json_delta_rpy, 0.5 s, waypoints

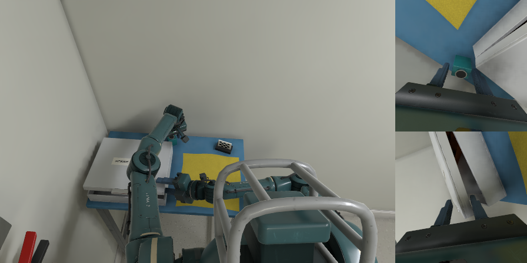R 412 212 101, 39 85 -35, -30 -24 -92, 42. L 675 166 44, 20 7 -98, -32 95 0, 55. Base. Camera -86 160 1034, 62 -9 -78, -11 -99 3

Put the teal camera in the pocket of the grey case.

{"right": {"position": {"x": 0.0, "y": 0.2, "z": 0.3}, "rotation": {"roll": 0.1, "pitch": 0.0, "yaw": 0.0}}, "left": {"position": {"x": -0.2, "y": 0.5, "z": 0.2}, "rotation": {"roll": -0.3, "pitch": -0.3, "yaw": -0.4}, "grip": 0.27}, "base": {"forward": -0.1, "left": 0.2, "turn_left": 0.0}}
